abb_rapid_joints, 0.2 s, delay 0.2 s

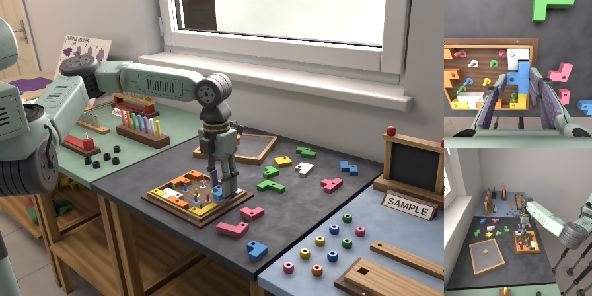R joints -44 103 89 116 78 85 -72, 647 -111 56, 0 0 -100, 0 -100 0, 42. Torso joints 604. Base. Camera -33 -834 590, 63 66 -40, 70 -71 -8
MoveAbsJ [-44.4,102.9,88.8,116.5,77.8,85.2,-71.6], vmax, fine, tool0;
g_MoveTo 42.2;
Set_torso [604.4];
Set_base [0.0,0.0,0.0];

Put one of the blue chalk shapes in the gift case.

MoveAbsJ [-44.2,102.5,89.6,116.6,78.5,84.7,-71.8], vmax, fine, tool0;
g_MoveTo 36.5;
Set_base [-0.1,0.1,0.0];
